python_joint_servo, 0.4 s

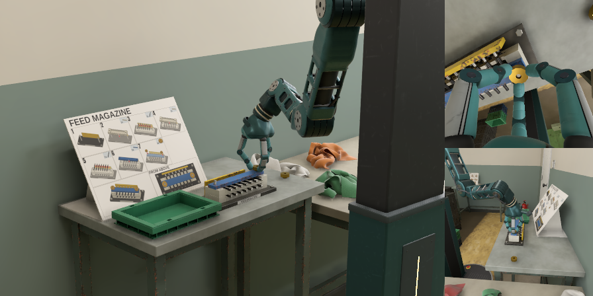R joints 24 21 82 36 -85 117, 512 -126 78, -1 1 -100, -76 -66 0, 23, tips 0 -20 151, 17 10 151, -16 9 151. Torso joints 836. Base. Camera -1051 1246 707, 76 -60 -27, -62 -78 0
arm.servo_j([0.428, 0.367, 1.429, 0.629, -1.487, 2.049])
arm.gripper.move(0.023)
arm.move_thumb(0.000, -0.020, 0.151)
arm.move_index(0.017, 0.010, 0.151)
arm.move_middle(-0.016, 0.009, 0.151)
torso.move(0.836)
base.move(0.000, 0.000, 0.000)

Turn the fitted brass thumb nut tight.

arm.servo_j([0.399, 0.310, 1.522, 0.498, -1.334, 2.350])
arm.gripper.move(0.007)
arm.move_thumb(0.000, 0.001, 0.140)
arm.move_index(-0.007, -0.005, 0.134)
arm.move_middle(0.007, -0.004, 0.136)
